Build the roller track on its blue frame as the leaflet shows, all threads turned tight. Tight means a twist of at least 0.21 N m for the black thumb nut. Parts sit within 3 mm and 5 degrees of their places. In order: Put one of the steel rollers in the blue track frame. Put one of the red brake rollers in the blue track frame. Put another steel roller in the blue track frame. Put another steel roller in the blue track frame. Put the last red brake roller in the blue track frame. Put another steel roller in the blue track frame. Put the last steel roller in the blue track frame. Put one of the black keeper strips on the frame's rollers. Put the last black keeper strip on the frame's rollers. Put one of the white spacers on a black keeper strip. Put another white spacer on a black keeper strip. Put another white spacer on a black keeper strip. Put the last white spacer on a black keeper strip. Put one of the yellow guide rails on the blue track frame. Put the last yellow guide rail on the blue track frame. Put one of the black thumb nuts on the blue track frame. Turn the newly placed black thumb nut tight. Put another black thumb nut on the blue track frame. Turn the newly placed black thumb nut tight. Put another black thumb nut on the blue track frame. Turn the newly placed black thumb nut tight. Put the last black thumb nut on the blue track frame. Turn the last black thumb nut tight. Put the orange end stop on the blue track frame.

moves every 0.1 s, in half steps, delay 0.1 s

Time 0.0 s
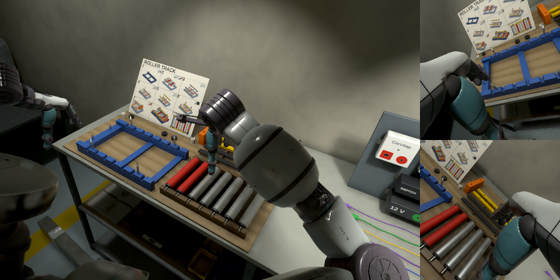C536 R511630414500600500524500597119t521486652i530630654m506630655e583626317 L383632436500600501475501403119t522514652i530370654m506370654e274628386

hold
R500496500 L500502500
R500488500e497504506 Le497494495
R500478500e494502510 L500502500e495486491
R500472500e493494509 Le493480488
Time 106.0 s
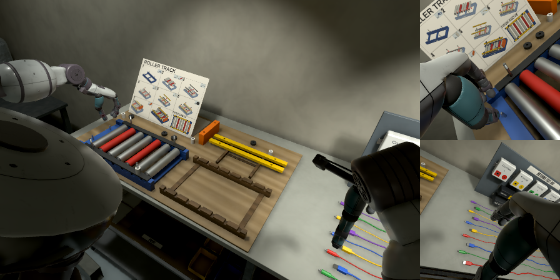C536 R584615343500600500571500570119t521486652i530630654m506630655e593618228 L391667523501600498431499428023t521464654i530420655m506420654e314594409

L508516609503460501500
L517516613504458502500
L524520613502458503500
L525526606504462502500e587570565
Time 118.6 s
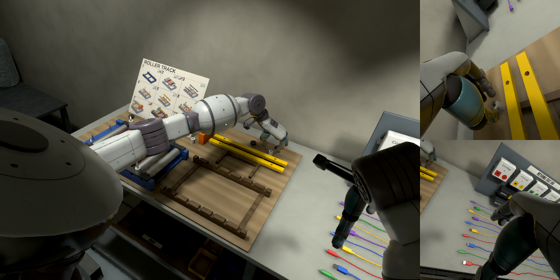C536 R584615344500600500571500570119t521486652i530630654m506630655e593618228 L580682491507597523404500529024t521464653i530420655m506419655e455632434

L500520500t500495500i500505500m500505500
L500514500m500505500
Lt500496500i500505500m500505500
Lt500496500i500505500m500505500
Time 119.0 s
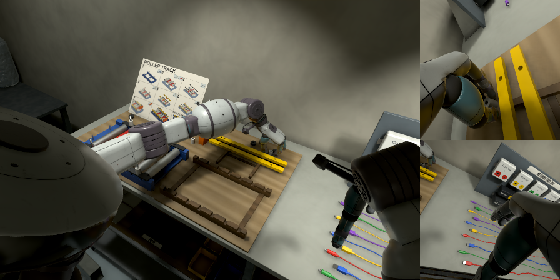C536 R584615344500600500571500570119t521486652i530630654m506630655e593618228 L580687491507597524404500529016t521460653i530424655m506424655e455635433

Lt500496500i500505500m500505500
Lt500499500i500501500m500501500
Lt501493497i500504498m500502498
Lt501486495i499508496m500504497
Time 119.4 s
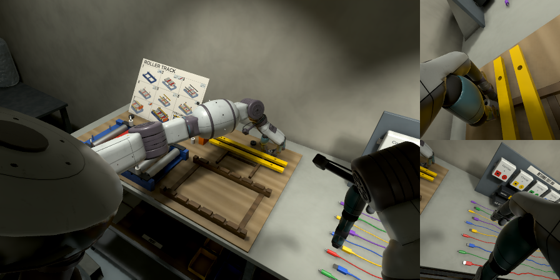C536 R584615344500600500571500570119t521486652i530630654m506630655e593618228 L580687491507597524404500529012t521459654i530427655m506427655e455635433

L500494500t502482494i499511496m500505497
L499484498t502484495
L493458500500496500500e482480513
L481440499500492500500m501505498e465474523
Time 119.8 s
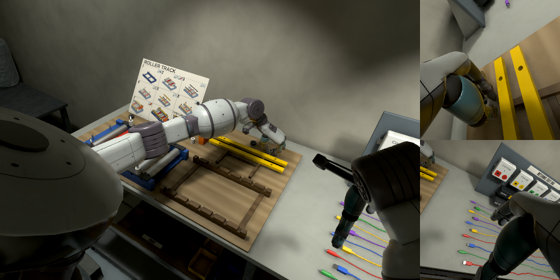C536 R584616344500600500571500570119t521486652i530630654m506630655e593618228 L580686491507597524404500529008t521456652i530428654m505427654e455634434

L453438499499480498500
L427458494499470498500
L409474495500464500500
L409478495498462501500
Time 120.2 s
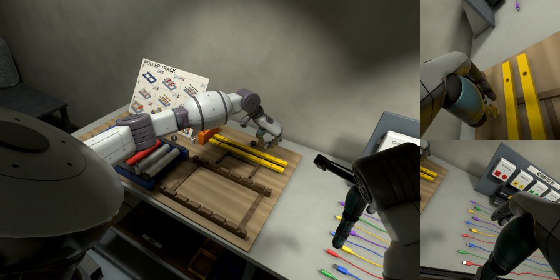C536 R584616343500600500571500570119t521486652i530630654m506630655e593618228 L571675490504597525401500517008t521457652i530428654m506427654e440631440

L411482494497462499500
L411484494497462499500
L411482494500462500500e409488514
L412480496500462500500e416484510
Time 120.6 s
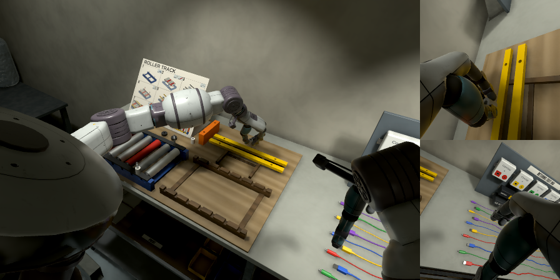C536 R584616344500600500571500570119t521486652i530630654m506630655e593618228 L552671489498597525401501490008t521457652i530428654m506427654e418632445

L412480496498462501500
L410484497498462501500
L412482496498462501500
L412482496498462501500
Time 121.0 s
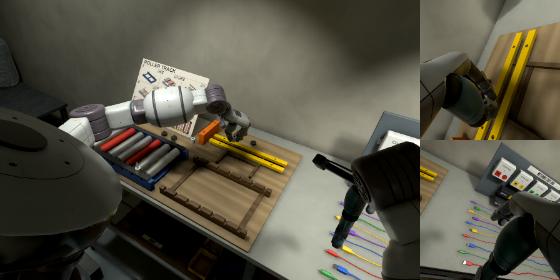C536 R584615344500600500571500570119t521486652i530630654m506630655e593618228 L534667488492597523407502464008t521457652i530428654m506427654e401629447

L412482496498462501500
L410480497498462501500
L410480497499462503500e440480496
L410482497499462503500
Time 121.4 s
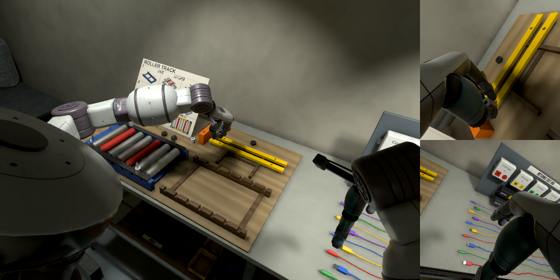C536 R584615344500600500571500570119t521486652i530630654m506630655e593618228 L515663488487597520420502440008t521457652i530428654m506427654e387627446

L410482497499462503500
L410480497498462501500
L411480499498462501500
L411482499499462503500
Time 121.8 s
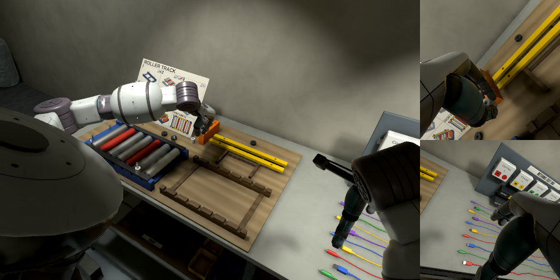C536 R584615344500600500571500570119t521486652i530630654m506630655e593618228 L496659487483597516439502421008t521457652i530428654m506427654e375624444

L412482496499462503500
L415484497498464501500
L430500499498470501500e463488489
L451516499499480503500e474492492
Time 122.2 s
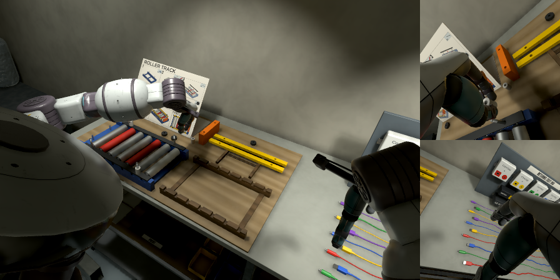C536 R584615344500600500571500570119t521486652i530630654m506630655e593618228 L478656486480597511462502408008t521457652i530428654m506427654e365621442

L477518500499490503500
L493510500
hold
hold
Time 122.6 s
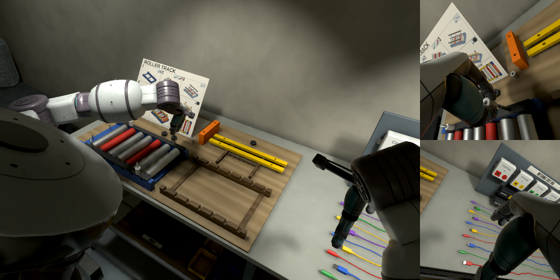C536 R584615344500600500571500570119t521486652i530630654m506630655e593618228 L471658486478597509470502404008t521457652i530428654m506427654e361621440

L501504502498500492500
L501510502498500485500
L498518501499500487500
L498518501
